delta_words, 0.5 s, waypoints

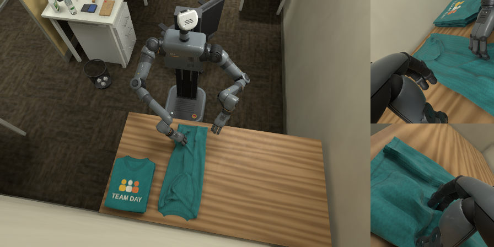R -41 1531 562, 6 100 -2, 94 -6 -35, 54, tips 17 11 123, 27 82 125, 6 82 125, -16 82 121. L 209 1362 593, -6 99 -9, 53 11 84, 52, tips 17 -13 124, 27 -80 125, 6 -81 124, -16 -81 121. Base. Camera 1557, 0 91 41, 100 0 0

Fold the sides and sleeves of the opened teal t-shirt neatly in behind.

R left 1 up 7 away 1 close 9t500507500i500497500m500498500r500495500 L right 0 open 1t500500500i500500500m500500500r500500500
